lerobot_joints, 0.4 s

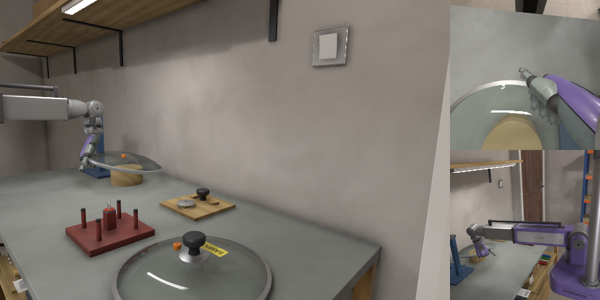R joints -11 88 166 -12 -95 -141, 690 42 64, 47 -46 -75, -75 25 -62, 0, tips 65 95 79, 22 33 68, 5 29 65, -11 28 62, -27 34 65. Torso joints 540. Base. Camera 381 -1052 309, 63 76 -15, 78 -63 2
{"j1.pos": -10.6, "j2.pos": 88.3, "j3.pos": 166.0, "j4.pos": -11.6, "j5.pos": -94.9, "j6.pos": -141.1, "grip.pos": 0, "thumb_x.pos": 65.1, "thumb_y.pos": 95.4, "thumb_z.pos": 79.5, "index_x.pos": 21.6, "index_y.pos": 32.8, "index_z.pos": 68.3, "middle_x.pos": 5.1, "middle_y.pos": 29.4, "middle_z.pos": 65.1, "ring_x.pos": -10.7, "ring_y.pos": 27.6, "ring_z.pos": 62.2, "little_x.pos": -27.1, "little_y.pos": 34.5, "little_z.pos": 65.3, "t1.pos": 540.2, "forward.pos": 0.0, "left.pos": 0.0, "turn_left.pos": 0.0}

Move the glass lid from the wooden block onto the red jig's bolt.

{"j1.pos": -10.8, "j2.pos": 89.3, "j3.pos": 161.6, "j4.pos": -12.0, "j5.pos": -95.1, "j6.pos": -140.9, "grip.pos": 0, "thumb_x.pos": 64.4, "thumb_y.pos": 95.3, "thumb_z.pos": 80.2, "index_x.pos": 22.2, "index_y.pos": 33.0, "index_z.pos": 59.7, "middle_x.pos": 5.7, "middle_y.pos": 30.0, "middle_z.pos": 54.9, "ring_x.pos": -10.9, "ring_y.pos": 28.1, "ring_z.pos": 53.2, "little_x.pos": -27.1, "little_y.pos": 34.3, "little_z.pos": 62.0, "t1.pos": 540.4, "forward.pos": 0.0, "left.pos": 0.0, "turn_left.pos": 0.0}
